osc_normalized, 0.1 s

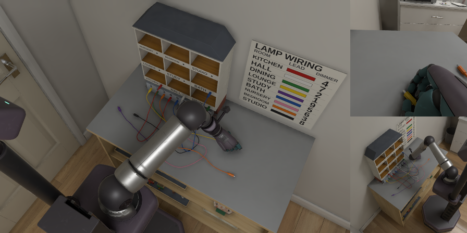R 599 -220 -3, 45 -22 -87, -45 -89 0, 7, tips 18 30 106, 18 60 108, 6 44 74, -10 40 66, -22 39 60. Base. Camera -88 -370 1327, 43 30 -85, 51 -86 -5

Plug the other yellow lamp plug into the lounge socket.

[0.000, 0.000, 0.000, 0.000, 0.000, 0.000, 0.98, 0.000, 0.007, 0.000, 0.000, -0.009, 0.001, 0.000, 0.000, 0.000, 0.000, 0.000, 0.000, 0.000, 0.000, 0.000, 0.000, 0.000, 0.000]
